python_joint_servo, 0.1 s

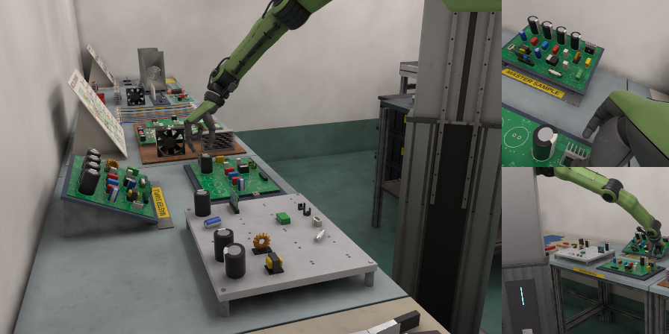R joints -44 58 38 32 105, 98 -690 35, 18 20 -96, 66 -75 -3, 19, tips 15 23 124, 15 71 125, 6 43 74, -10 40 66. Torso joints 853. Base. Camera 1205 -19 414, -86 -40 -33, -41 91 -2
arm.servo_j([-0.775, 1.007, 0.665, 0.558, 1.834])
arm.gripper.move(0.019)
arm.move_thumb(0.015, 0.023, 0.124)
arm.move_index(0.015, 0.071, 0.125)
arm.move_middle(0.006, 0.043, 0.074)
arm.move_ring(-0.010, 0.040, 0.066)
torso.move(0.853)
base.move(0.000, 0.000, 0.000)

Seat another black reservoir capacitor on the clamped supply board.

arm.servo_j([-0.782, 1.044, 0.705, 0.526, 1.798])
arm.gripper.move(0.032)
arm.move_thumb(0.015, 0.015, 0.124)
arm.move_index(0.015, 0.079, 0.125)
